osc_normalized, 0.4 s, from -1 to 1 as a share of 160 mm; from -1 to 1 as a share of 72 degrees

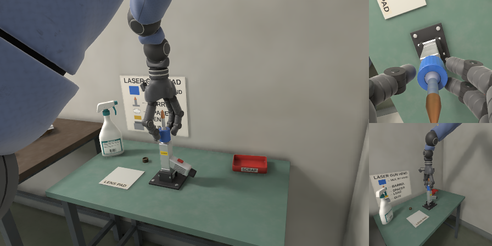R 644 -467 191, 0 1 -100, 65 -76 0, 39, tips 0 -31 177, 15 30 178, -15 30 178. Base. Camera -152 -473 525, 93 -7 -36, -10 -99 -6

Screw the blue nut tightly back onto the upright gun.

[-0.003, 0.008, 0.001, -0.005, 0.005, 0.003, 0.54, 0.000, 0.021, 0.001, 0.000, -0.019, 0.001, 0.000, -0.020, 0.000, 0.000, 0.000, 0.000]
